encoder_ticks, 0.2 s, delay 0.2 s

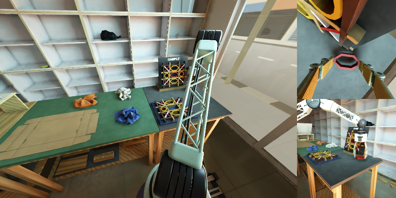R joints 71 56 61 0 62 -66, 352 -954 50, 0 -1 -100, -9 -100 1, 98. Torso joints 28. Base. Camera 37 145 651, 52 -59 -61, -75 -66 0
2859,2686,2742,2047,2758,1294,98,28,0,0,2048

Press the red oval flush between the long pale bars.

2853,2613,2839,2047,2738,1332,90,28,0,0,2048
